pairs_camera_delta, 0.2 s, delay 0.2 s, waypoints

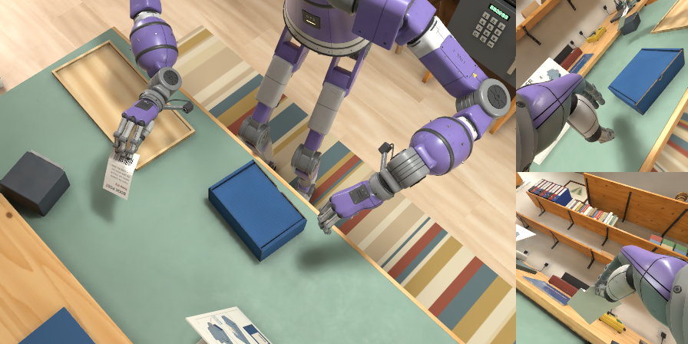R -305 -43 1429, -36 93 -2, -11 -6 -99, 0, tips 15 42 124, 21 51 125, 4 51 125, -12 52 120. L 186 108 1420, -16 56 81, 93 -19 31, 52, tips 15 -14 125, 21 -80 125, 4 -80 125, -13 -81 121. Base. Camera 2167, 7 -49 -87

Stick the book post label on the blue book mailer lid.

R: position x=+54 y=+12 z=+3 rotation rx=-0.3 ry=+1.3 rz=+3.3 thumb thumb_x=+4 thumb_y=+9 thumb_z=-3 index index_x=-1 index_y=-9 index_z=-3 middle middle_x=+0 middle_y=-2 middle_z=-1 ring ring_x=+0 ring_y=+0 ring_z=+0 | L: position x=-17 y=+9 z=-3 rotation rx=-0.7 ry=+6.6 rz=+6.4 grip=+1 thumb thumb_x=+0 thumb_y=+0 thumb_z=+0 index index_x=+0 index_y=+0 index_z=+0 ring ring_x=+0 ring_y=+0 ring_z=+0 | base forward=+0 left=+0 turn_left=+0.0
